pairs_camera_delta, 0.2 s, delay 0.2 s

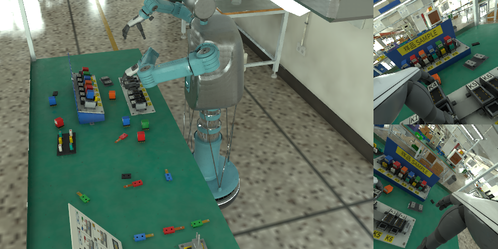R -311 -521 2250, -3 81 59, -100 1 -6, 96, tips 15 -11 123, 21 104 124, 4 105 125. L -320 -246 2192, -12 64 75, 93 -20 32, 82, tips 16 0 124, 21 -96 126, 4 -97 125. Base. Camera 1993, 3 -81 -59

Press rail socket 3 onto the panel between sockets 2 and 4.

R: position x=+0 y=+0 z=+0 rotation rx=-0.1 ry=+0.0 rz=+0.0 thumb thumb_x=-1 thumb_y=-1 thumb_z=+0 middle middle_x=+0 middle_y=+1 middle_z=+0 | L: position x=-1 y=+7 z=+69 rotation rx=+0.2 ry=+3.0 rz=+2.4 grip=-15 thumb thumb_x=+0 thumb_y=-25 thumb_z=-1 index index_x=+0 index_y=+14 index_z=+2 middle middle_x=+1 middle_y=+10 middle_z=+0 | base forward=+0 left=+0 turn_left=+0.0
